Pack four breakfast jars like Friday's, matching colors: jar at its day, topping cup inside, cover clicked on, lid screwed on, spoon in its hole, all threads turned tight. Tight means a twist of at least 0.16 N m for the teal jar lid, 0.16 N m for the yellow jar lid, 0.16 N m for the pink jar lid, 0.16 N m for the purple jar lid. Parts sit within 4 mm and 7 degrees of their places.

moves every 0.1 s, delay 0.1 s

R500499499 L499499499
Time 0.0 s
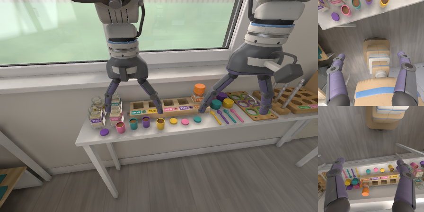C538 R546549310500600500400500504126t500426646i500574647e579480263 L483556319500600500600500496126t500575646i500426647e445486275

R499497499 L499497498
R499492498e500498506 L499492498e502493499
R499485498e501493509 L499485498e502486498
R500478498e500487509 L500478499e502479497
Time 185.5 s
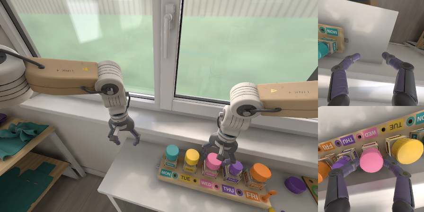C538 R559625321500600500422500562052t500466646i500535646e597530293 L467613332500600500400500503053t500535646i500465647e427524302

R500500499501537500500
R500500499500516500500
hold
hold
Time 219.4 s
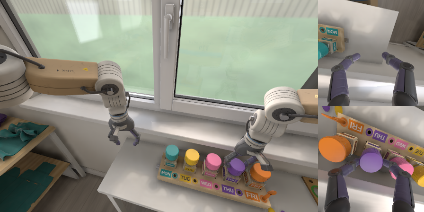C538 R580625316500600500400500505052t500466646i500534646e615530284 L467613332500600500400500503053t500535646i500465647e426524302

R499499499500554500500
R499500499500555500500
R500499499500551500500
R500499499500533500500
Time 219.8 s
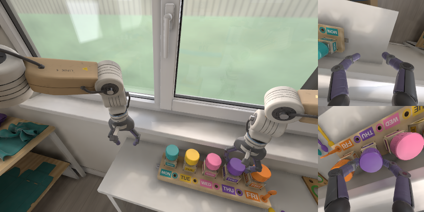C538 R580625316500600500431500572052t500466646i500534646e616533283 L467613332500600500400500503053t500535646i500465647e426524302

R500499499500514500500
hold
hold
Rt500509499i500487498
R499499499501499500500t500503500i500495500
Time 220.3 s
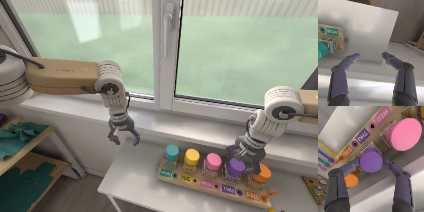C538 R580625316500600500447500585052t500466646i500534646e616534283 L467613332500600500400500503053t500535646i500465647e426524302

R499499499501500500500t500499500i500501500
R500498499500498500500t500497500i500503500
R500498499500478500500t500497500i500504500e496495502
R499498499500455500500
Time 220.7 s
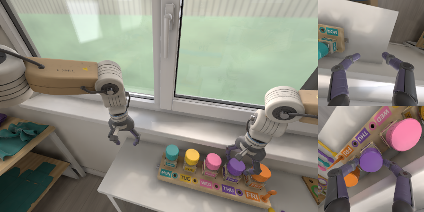C538 R580625316500600500444500583057t500463646i500536647e616534283 L467613332500600500400500503053t500535646i500465647e426524302

R498498498500441500500i500501500
R499498498500438500500t500499500e495491502
R499498499500437500500
R499498499500440500500
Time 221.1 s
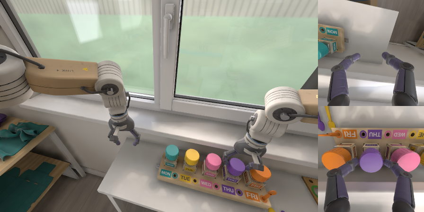C538 R580625316500600500401500517060t500461646i500538647e615531283 L467613332500600500400500503053t500535646i500465647e426524302

R499498499500461500500
R499499499500484500500
hold
hold
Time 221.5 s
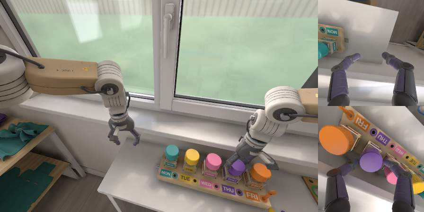C538 R580625316500600500404500471060t500461646i500538647e614529283 L467613332500600500400500503053t500535646i500465647e426524302

hold
hold
R500498498
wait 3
Rt500505500i500495500
R499499499501499499500
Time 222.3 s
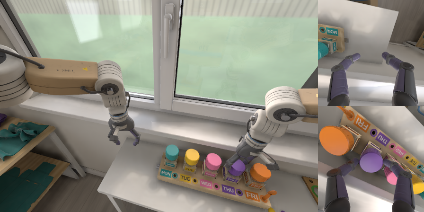C538 R580625316500600500404500471060t500461646i500538647e614529283 L467613332500600500400500503053t500535646i500465647e426524302

R499499499501498499500t500505500i500495500
R500499499500498500500t500501500i500499500
R500499499500500500500t500509498i500487497
R500499499500505500500t500517495i500474493
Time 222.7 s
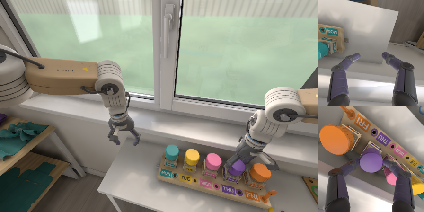C538 R580625316500600500405500469055t500465646i500536647e614529283 L467613332500600500400500503053t500535646i500465647e426524302

R499499499500523500500t500523493i500465489
R499500499500542500500
R499500499500552500500t500522494e501507501
R499499499501552500500
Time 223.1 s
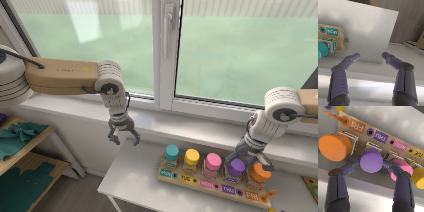C538 R580625316500600500400500499051t500467645i500534646e615530283 L467613332500600500400500503053t500535646i500465647e426524302

R499499499501545500500i500466489
R500499499500535500500
R500499499500519500500
R499499499500508500500
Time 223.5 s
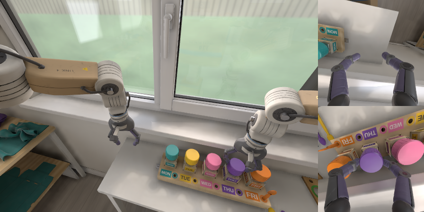C538 R580625316500600500418500557050t500467646i500534646e616533283 L467613333500600500400500503053t500535646i500465647e426524302

hold
hold
R499498499t500517496i500474493
R499497499t500506499i500491499
R499490499t500499500i500501500
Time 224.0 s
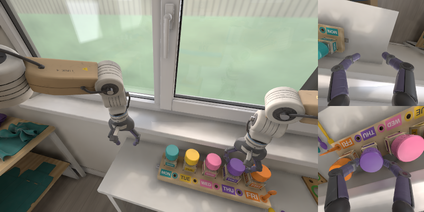C538 R580625316500600500421500561051t500467646i500534646e616533283 L467613332500600500400500503053t500535646i500465647e426524302

R499482499t500497500i500503500e499488499
R499474499t500495500i500504500e497479498
R499471498t500492500i500507500e496476497
R499476499t500494500i500505500e496482498
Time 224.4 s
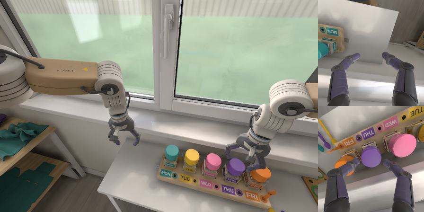C538 R580618316500600501422499563059t500462646i500538647e616528282 L467613332500600500400500503053t500535646i500465647e426524302

R499485499
R499492499
hold
hold
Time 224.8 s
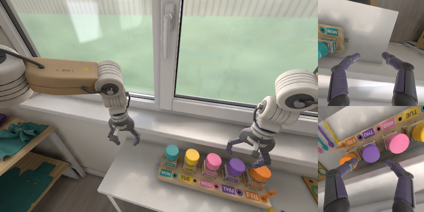C538 R580613316500600500422500563068t500458646i500542647e616523281 L467613332500600500400500503053t500535646i500465647e426524302

hold
R499497499e501510503 L499497499e500507502
R499492499e505522504 L499492499e498515504
R500488499e504517503 L499488499e497516504
R500489498e501505502 L499488498e500508502
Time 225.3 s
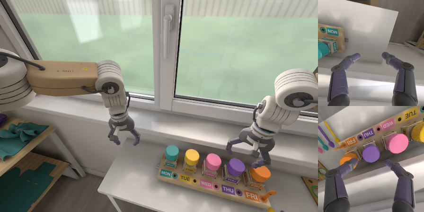C538 R580613316500600500422500563068t500458646i500542647e617528281 L467613333500600500400500503053t500535646i500465647e425528302

L499494498
hold
R499498499
hold
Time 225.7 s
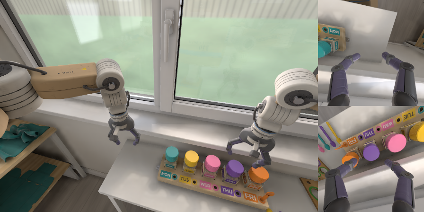C538 R580613316500600500422500563068t500458646i500542647e618532282 L467613333500600500400500503053t500535646i500465647e425532303

hold
B500499499
B499491493
B498479483
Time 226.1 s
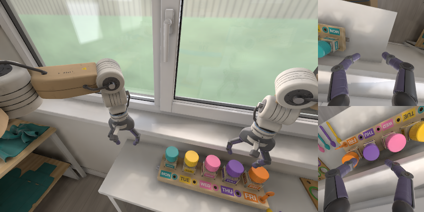C538 R580613316500600500422500563068t500458646i500542647e618531281 L467613333500600500400500503053t500535646i500465647e425532303

B497465473
B496454464
B495445457
B494439452
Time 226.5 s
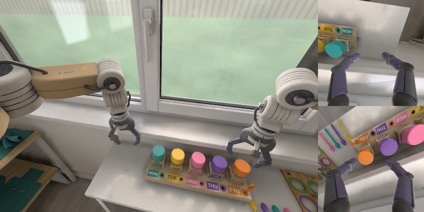C538 R581613316500600500422500563068t500458646i500542647e619531281 L468613333500600500400500504053t500535646i500465647e427532303

B493436449
B493439450
B493443454
B494449459
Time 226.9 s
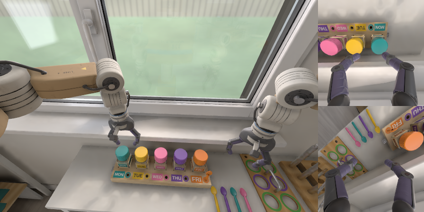C538 R580613316500600500422500563068t500458646i500542647e617531281 L466613332500600500400500503053t500535646i500465647e424532303

B496459468
B498473479
B499486489
hold
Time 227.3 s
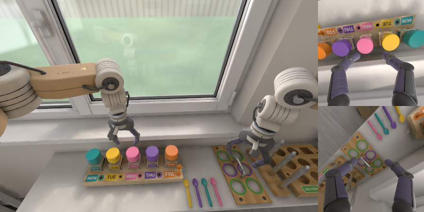C538 R579613316500600500422499563068t500458646i500542647e615531282 L465613333499600500400499503053t500535646i500465647e422532303

hold
hold
hold
hold
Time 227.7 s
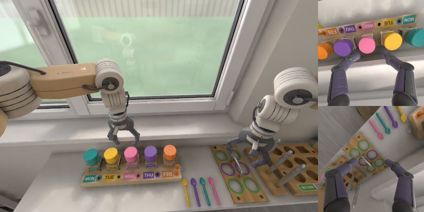C538 R580612316500600500422500563068t500458646i500542647e618531282 L467613333500600500400500503053t500535646i500465647e425532303

hold
hold
R493509494500489500500t500504500i500496500e496499503
R488522489500477500500t500512500i500488500e494500505
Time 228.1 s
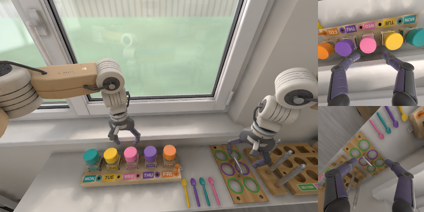C538 R580613316500600500422500563068t500458646i500542647e617531281 L467613333500600500400500503053t500535646i500465647e425532303

R482535483500465500500t500512500i500488500e490508509
R479542480500460500500t500512500i500488500
R477545478500461500500t500512500i500488500
R476545477500467500500t500505500i500495500
